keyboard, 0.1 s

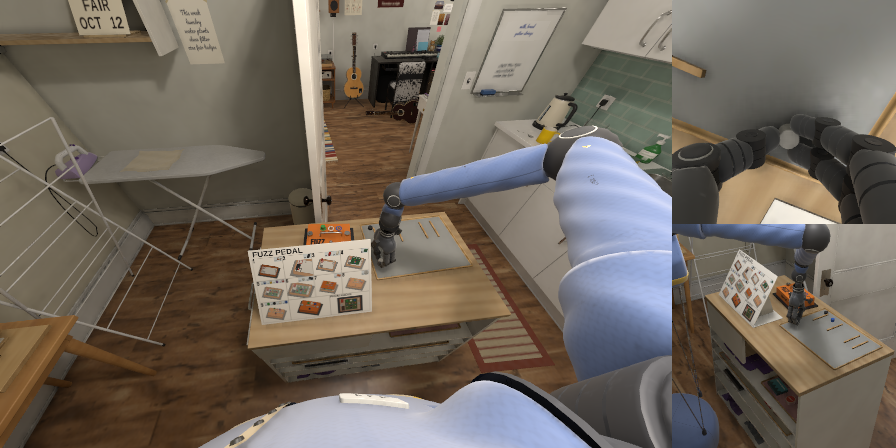R 197 846 579, 0 100 0, 49 0 -87, 7, tips 0 -15 175, 15 15 177, -15 15 177. Base. Camera 873, 0 73 68, 100 0 0

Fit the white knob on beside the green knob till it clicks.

> x7
